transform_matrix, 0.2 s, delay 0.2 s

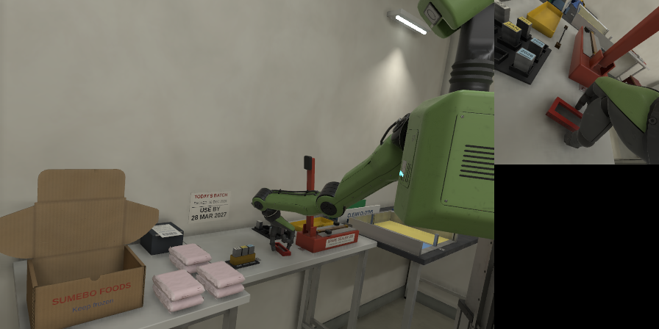R 397 -563 16, -3 5 -100, -81 -58 0, 31, tips 15 15 124, 15 78 126, 6 44 74, -10 40 66. Base. Camera 289 670 491, 22 -97 -13, -97 -24 11
matrix: 0.582 -0.812 -0.032 0.397 -0.811 -0.583 0.051 -0.563 -0.060 -0.004 -0.998 0.016; gripper: 0.031; thumb: 0.015 0.015 0.124; index: 0.015 0.078 0.126; middle: 0.006 0.044 0.074; ring: -0.010 0.040 0.066
base: 0.000 0.000 0.000

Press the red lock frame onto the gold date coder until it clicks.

matrix: 0.582 -0.813 -0.032 0.397 -0.811 -0.583 0.050 -0.563 -0.060 -0.003 -0.998 0.016; gripper: 0.020; thumb: 0.015 0.022 0.124; index: 0.015 0.068 0.126; ring: -0.010 0.040 0.065
